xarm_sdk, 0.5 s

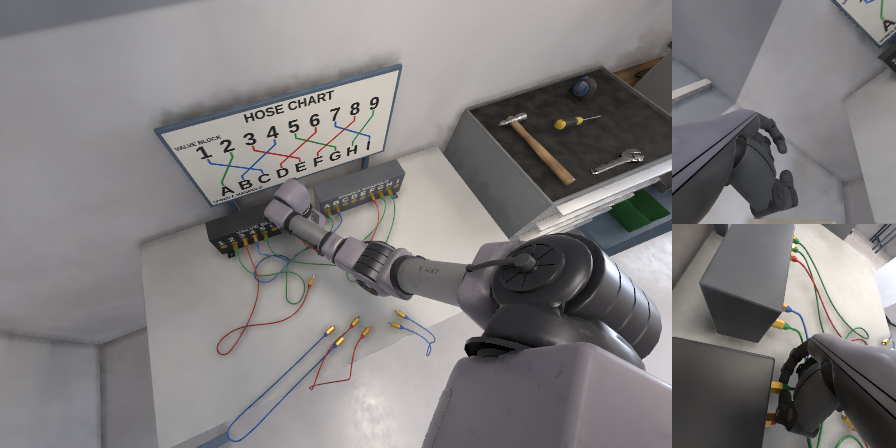R 506 -369 43, 34 22 -91, -80 -44 -41, 0, tips 14 35 108, 21 54 109, 5 45 63, -12 43 56, -28 40 51. L 406 311 296, 48 15 -86, -87 21 -45, 12, tips 16 -28 108, 23 -66 109, 5 -43 74, -11 -40 66, -27 -38 59. Base. Head -58 62. Camera 194 -55 896, 25 -40 -88, -85 -52 0
right.set_servo_cartesian([505.9, -368.6, 43.1, -156.0, 1.6, -60.4])
right.set_gripper_position(0)
right.move_thumb(13.5, 35.0, 108.0)
right.move_index(21.4, 53.5, 109.4)
right.move_middle(5.0, 44.7, 63.0)
right.move_ring(-11.8, 42.9, 56.0)
right.move_little(-27.7, 40.0, 51.2)
left.set_servo_cartesian([406.2, 310.7, 295.7, -152.7, 13.6, -96.6])
left.set_gripper_position(104)
left.move_thumb(15.8, -27.7, 107.9)
left.move_index(22.6, -65.8, 109.3)
left.move_middle(5.0, -43.2, 73.9)
left.move_ring(-11.3, -39.8, 65.9)
left.move_little(-27.1, -37.7, 59.2)
base.move(0.0, 0.0, 0.0)
head.move(-58.3, 62.1)

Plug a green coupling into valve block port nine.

right.set_servo_cartesian([515.7, -375.0, 46.1, -155.9, 1.5, -60.2])
right.move_thumb(17.7, 48.6, 101.8)
right.move_index(20.5, 40.9, 101.2)
right.move_middle(5.0, 44.2, 63.7)
right.move_ring(-11.7, 43.0, 56.0)
right.move_little(-27.5, 40.1, 51.3)
left.set_servo_cartesian([406.1, 310.7, 295.7, -152.7, 13.6, -96.6])
left.set_gripper_position(102)
left.move_thumb(15.8, -27.5, 107.9)
left.move_index(23.2, -65.8, 109.3)
left.move_middle(5.0, -43.2, 73.7)
left.move_ring(-11.4, -39.7, 65.8)
left.move_little(-27.4, -37.9, 59.0)
base.move(-0.1, 0.0, 0.0)
